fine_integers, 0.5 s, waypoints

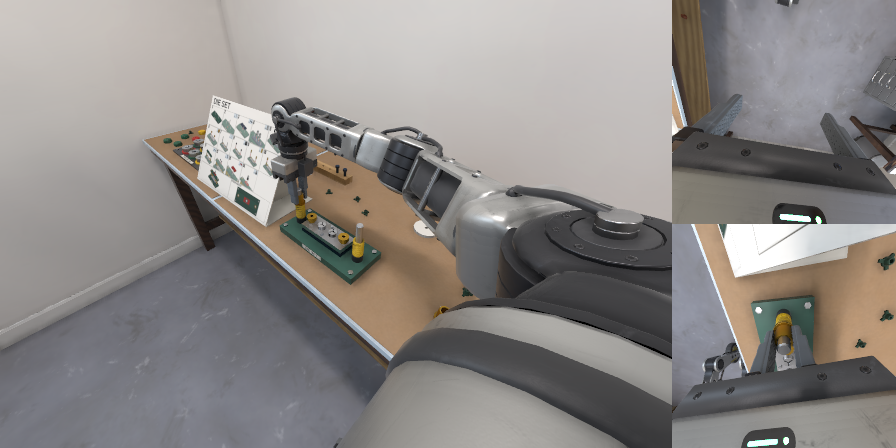R 561 -394 889, 0 0 -100, 13 -99 0, 23. L 449 187 1144, 0 0 -100, 0 100 0, 110. Base. Head -46 40. Camera 99 -61 1265, 53 -55 -64, -72 -70 0
56061,-39439,88897,31317,2036,21,2296,44930,18713,114366,-27,31406,-15,11000,0,0,0,-8001,7002

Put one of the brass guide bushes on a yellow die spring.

56060,-39464,88777,31335,2032,3,3296,44951,18670,114362,-27,31411,-12,11000,21,0,0,-7989,6999
